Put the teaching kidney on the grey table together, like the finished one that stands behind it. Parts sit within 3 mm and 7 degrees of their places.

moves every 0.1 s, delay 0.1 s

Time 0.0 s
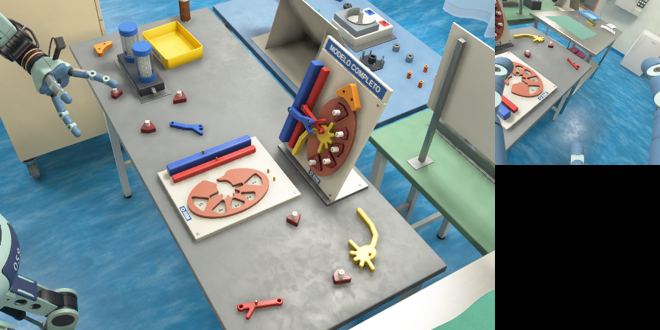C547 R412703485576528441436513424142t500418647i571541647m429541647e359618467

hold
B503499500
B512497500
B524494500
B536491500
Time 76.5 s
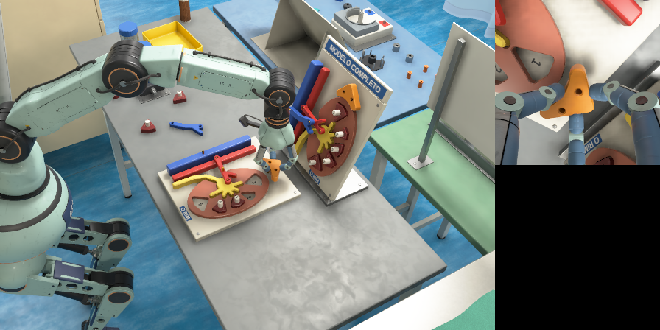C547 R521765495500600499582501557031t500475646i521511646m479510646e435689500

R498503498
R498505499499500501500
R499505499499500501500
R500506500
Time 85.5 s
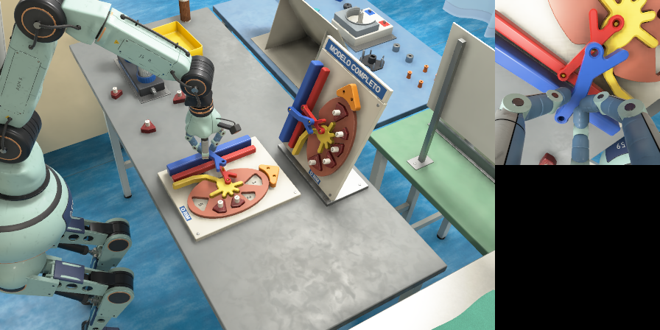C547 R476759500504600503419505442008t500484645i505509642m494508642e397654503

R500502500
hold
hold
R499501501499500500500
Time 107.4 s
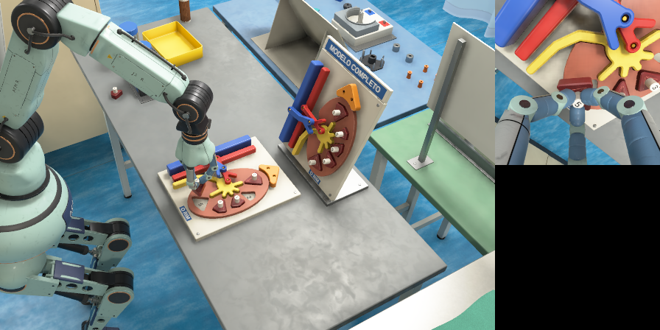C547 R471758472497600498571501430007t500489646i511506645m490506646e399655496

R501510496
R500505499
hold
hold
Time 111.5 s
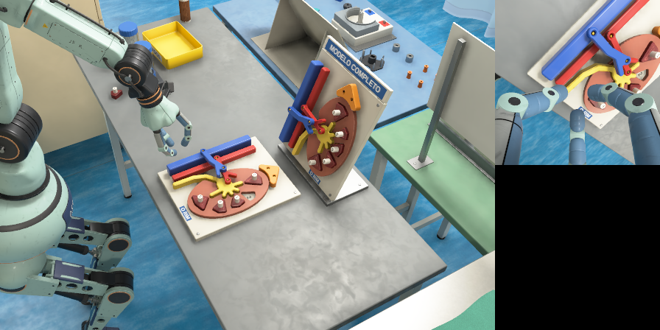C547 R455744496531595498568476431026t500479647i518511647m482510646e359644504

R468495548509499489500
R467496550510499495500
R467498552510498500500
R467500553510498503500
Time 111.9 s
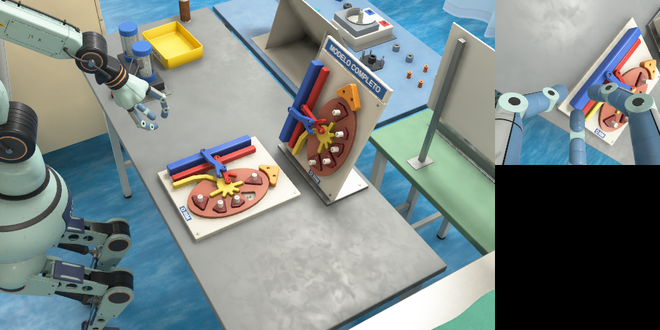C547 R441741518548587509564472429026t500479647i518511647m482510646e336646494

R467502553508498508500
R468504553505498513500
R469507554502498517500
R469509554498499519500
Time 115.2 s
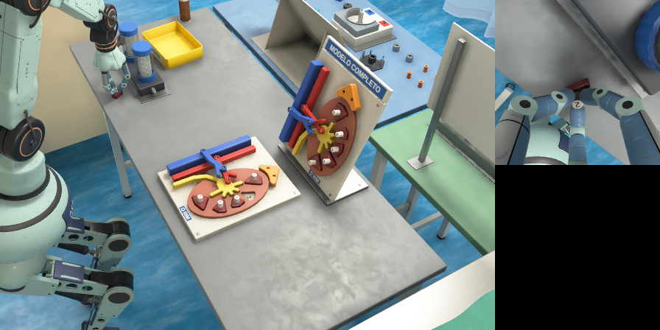C547 R401770583500600500570500428008t500488646i510506646m489507646e381650520

R500494500i491495495m510494495
R500491500t500508496i490494494
R500489500
R500489500m510494494
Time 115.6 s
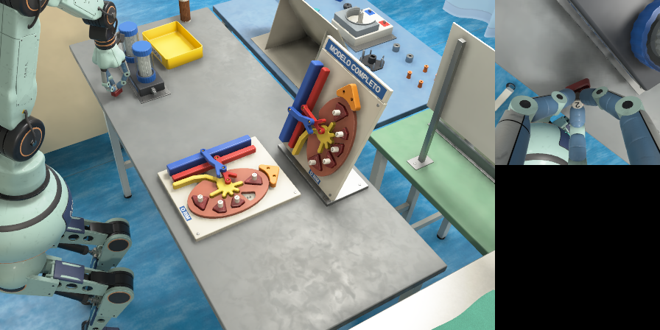C547 R401766583500600500570500428008t500488646i510506646m489507646e380649518

R500491500
hold
hold
hold
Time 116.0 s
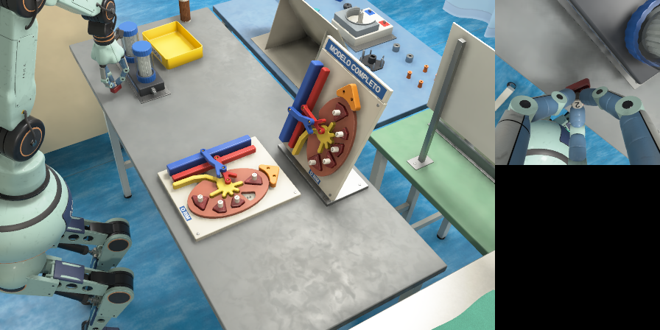C547 R401764583500600500570500428008t500488646i510505646m489506646e379649517

R500495499500499500500
R501489495500498500500
R506483486500495500500
R513480476500492500500
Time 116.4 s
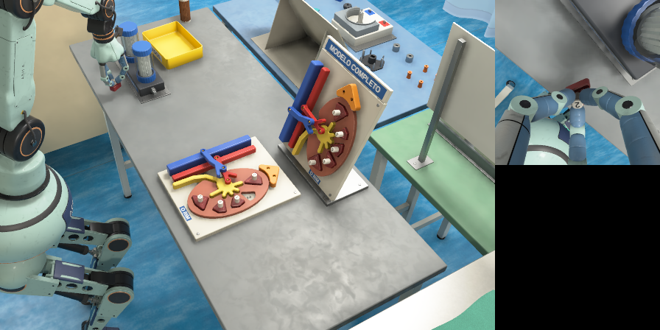C547 R402759580500600500572500431008t500488646i510505646m489506646e377647512

R521479466500488500500
R527481459500484500500m511493494
R531484454499479500500t500510495i488494493m512493493
R533487454499476499500t500511494i487493492m514492491
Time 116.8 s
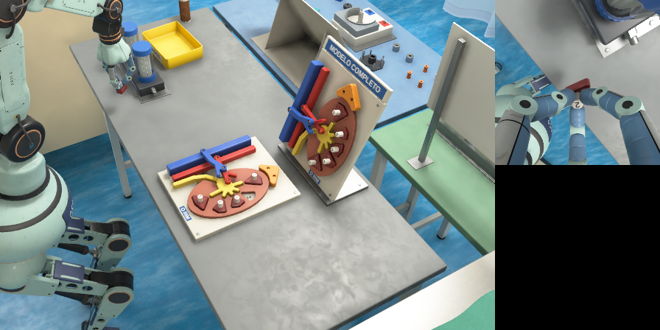C547 R413751563500600501587501451008t500488646i510505646m489506646e371645500

R534490456499475499500t500512494i486492492m514491491
R535492457499473499500
R536494457499471499500
R536496458498470499500
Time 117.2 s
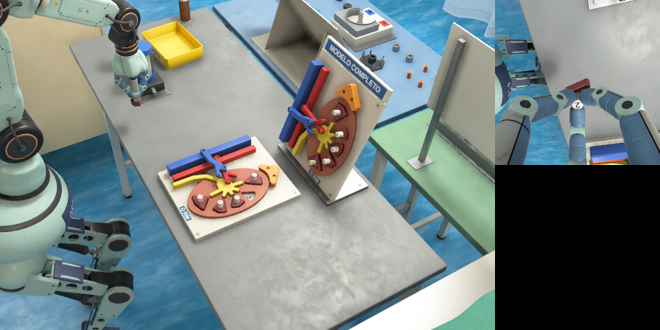C547 R429747543500600501599500490007t500489646i510505646m489506646e365644498

R536497459498469499500
R537497459498468499500
R538498460498469499500
R539500460499469499500
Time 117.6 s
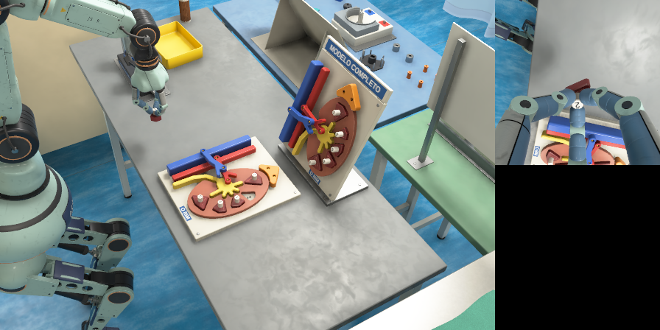C547 R444746525500600499593500536007t500489646i510505646m489506646e369645502

R540501460499468499500
R541502461498469499500
R541503462498471499500
R542505461498471499500
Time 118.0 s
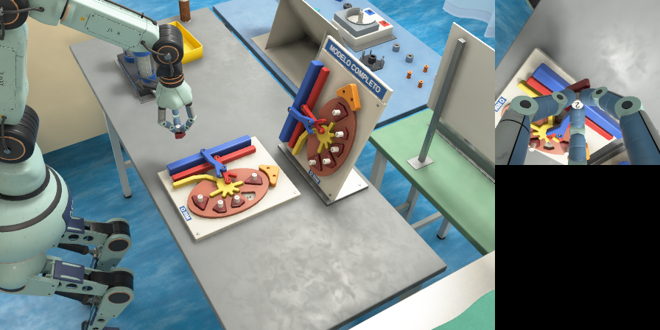C547 R459746510501600499571500570007t500489646i510505646m489506646e378647504

R543506462499473499500
R544507463499476499500
R546509462498478499500
R547512463498481499500
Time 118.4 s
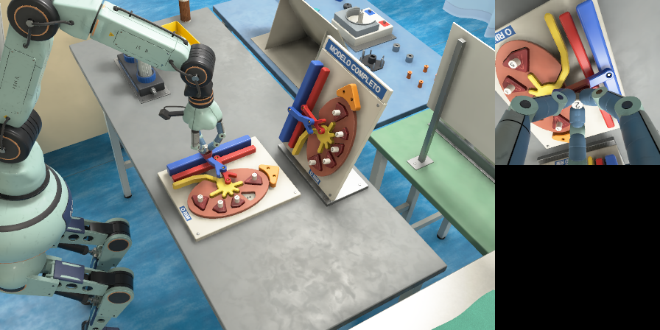C547 R481749491501600498535501594007t500489646i510505646m489506646e399655501

R546515465499486499500
R545518467499490499500
R539521475
R530522483
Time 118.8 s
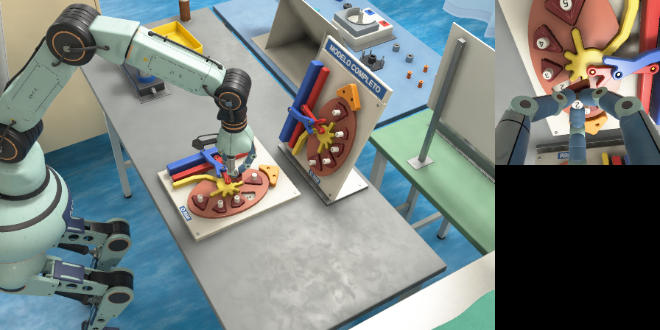C547 R499756477501600498521502598007t500489646i510505646m489506646e417667495

R516519491500500499500
R506514497
R502508500t500509495i489494493m512492493
Rt500508496i491495495m510494494
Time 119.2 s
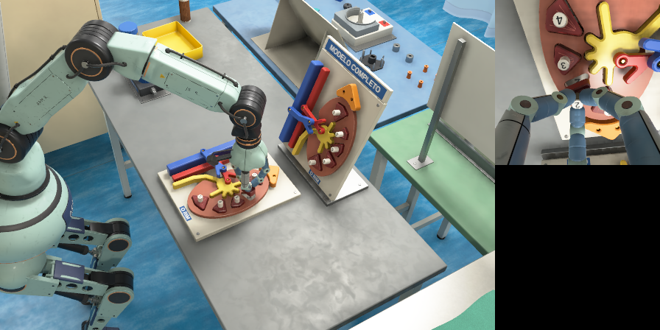C547 R503762475502600498520502598007t500489646i510505646m489506646e421672493

hold
hold
R500501500
R500503500499499501500
R499506499
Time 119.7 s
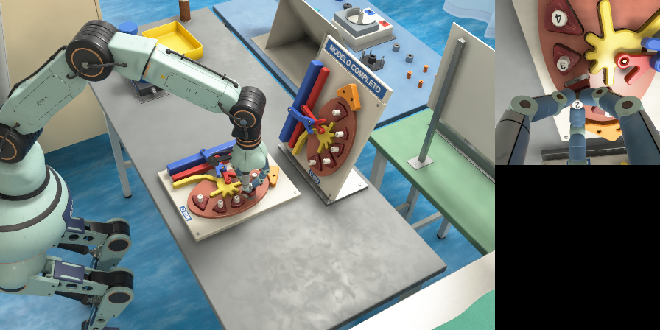C547 R503763475501600497520502598008t500489646i510506646m489506646e422672493

R500507500
R500507500
R500507500
R500505500
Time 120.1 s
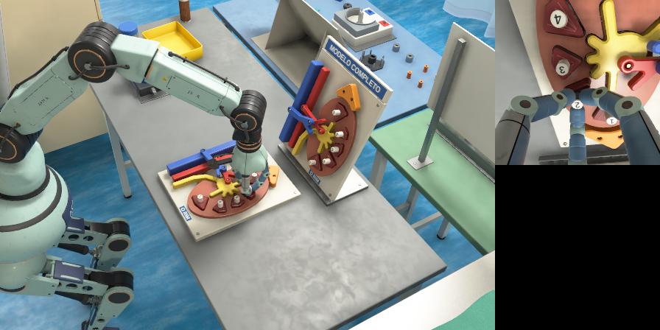C547 R503766475501600497520503598008t500489646i510506646m489506646e423673493

R500503500
hold
hold
hold
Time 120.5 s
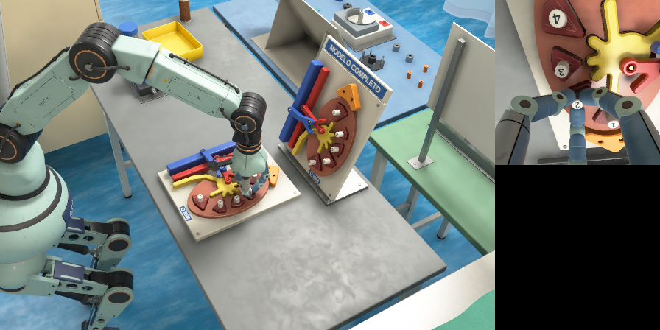C547 R503766475501600497520503598008t500488646i510506646m488507646e423673493

Rt500504498i496497498m505496497
Rt500499500i499500500m501500500
Rt500498500i502501500m498501500
Rt500496500i504502500m497502500
Rt500493500i507504500m494504500
Rt500493500i507504500m494504500
Ri505503500m496502500
hold
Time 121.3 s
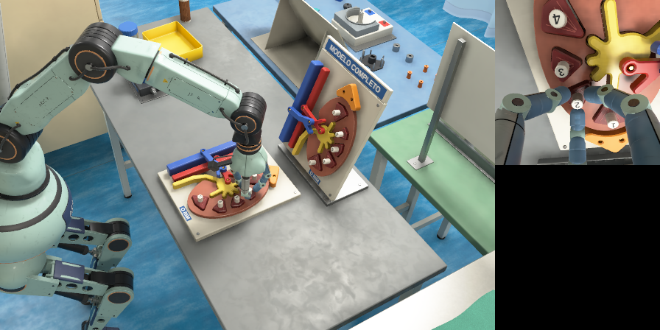C547 R503766475501600497520503598024t500480646i517509646m482510646e423673493

R500497500
R500492500
R499482500500500498500t500499500
R497471500499500493500
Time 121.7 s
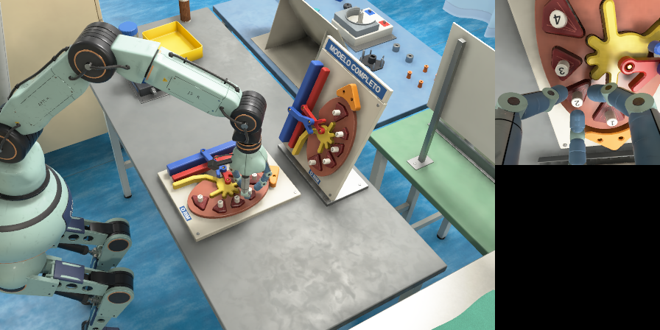C547 R503765475501600497520503598026t500479646i518510646m482510646e422673493

R490463501499500486500t500496501i503502501m497502501
R481460503498500478500
R472462504497500473500t500494500i505503500m495503500
R465470505497500473500
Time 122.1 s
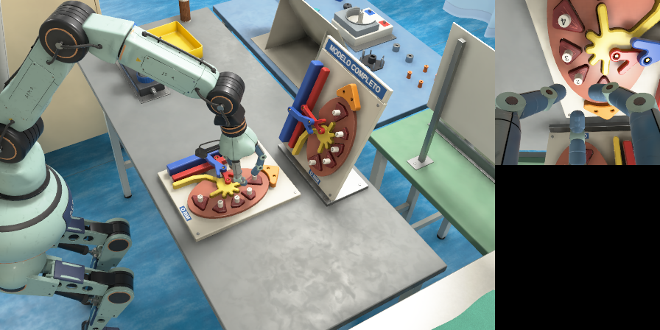C547 R498748475527596495520500598032t500476647i521512647m479512647e397654498

R462479505497500477500i503502500m497502500
R462489505498500484500
R469495504499500491500
R480499502500500496500
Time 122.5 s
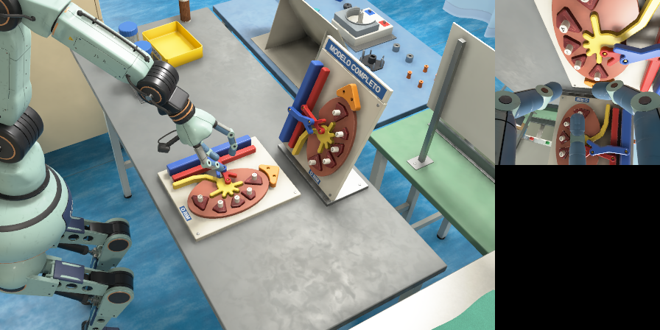C547 R483739478555583491519498598039t500472646i524514647m476514647e373645503

R489500501
R496500501
hold
hold
